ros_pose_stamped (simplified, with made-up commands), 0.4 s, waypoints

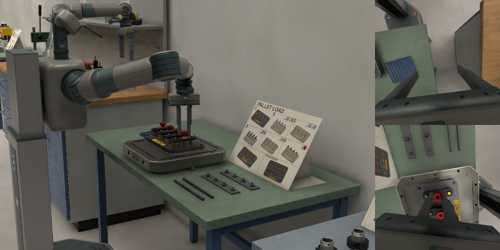R 475 -346 153, 0 0 -100, -95 30 0, 29. L 541 468 394, 0 0 -100, 0 100 0, 128. Base. Camera -514 -2217 703, 46 86 -24, 88 -47 0
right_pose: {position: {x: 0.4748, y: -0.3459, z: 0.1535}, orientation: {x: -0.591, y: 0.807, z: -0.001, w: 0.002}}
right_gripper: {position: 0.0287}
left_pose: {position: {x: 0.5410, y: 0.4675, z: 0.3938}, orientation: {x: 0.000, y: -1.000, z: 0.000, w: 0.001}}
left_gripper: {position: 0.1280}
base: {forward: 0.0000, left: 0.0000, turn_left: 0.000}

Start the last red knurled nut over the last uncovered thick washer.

right_pose: {position: {x: 0.4736, y: -0.3462, z: 0.1532}, orientation: {x: -0.730, y: 0.684, z: -0.001, w: 0.002}}
right_gripper: {position: 0.0437}
left_pose: {position: {x: 0.5398, y: 0.4680, z: 0.3940}, orientation: {x: 0.000, y: -1.000, z: 0.001, w: 0.001}}
